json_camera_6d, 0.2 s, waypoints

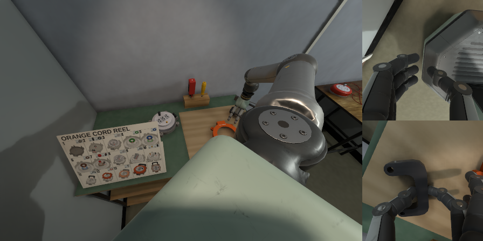R 394 -48 931, -3 65 76, -62 59 -52, 14, tips 0 -17 145, 23 78 145, 0 14 146, -23 82 144. L -248 864 723, 0 61 79, 69 -57 44, 13, tips 0 17 145, 23 -15 147, 0 -15 147, -23 -15 147. Base. Head -46 52. Camera 1538, 0 -62 -79
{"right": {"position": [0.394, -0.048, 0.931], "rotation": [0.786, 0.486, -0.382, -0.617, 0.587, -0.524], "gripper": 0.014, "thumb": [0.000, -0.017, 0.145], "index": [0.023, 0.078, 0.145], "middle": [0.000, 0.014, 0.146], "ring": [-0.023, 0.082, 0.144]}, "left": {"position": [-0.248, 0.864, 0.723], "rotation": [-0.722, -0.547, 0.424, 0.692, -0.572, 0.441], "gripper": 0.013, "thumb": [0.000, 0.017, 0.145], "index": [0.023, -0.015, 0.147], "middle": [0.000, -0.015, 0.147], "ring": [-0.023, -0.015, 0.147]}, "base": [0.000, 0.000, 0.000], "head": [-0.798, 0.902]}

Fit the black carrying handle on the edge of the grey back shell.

{"right": {"position": [0.375, -0.056, 0.914], "rotation": [0.786, 0.486, -0.381, -0.617, 0.587, -0.524], "gripper": 0.000, "thumb": [0.000, -0.003, 0.139], "index": [0.023, 0.078, 0.145], "middle": [0.000, -0.006, 0.137], "ring": [-0.023, 0.081, 0.144]}, "left": {"position": [-0.249, 0.864, 0.723], "rotation": [-0.722, -0.548, 0.423, 0.692, -0.572, 0.440], "gripper": 0.014, "thumb": [0.000, 0.017, 0.145], "index": [0.023, -0.015, 0.147], "middle": [0.000, -0.015, 0.147], "ring": [-0.023, -0.015, 0.147]}, "base": [0.000, 0.000, 0.000], "head": [-0.798, 0.902]}
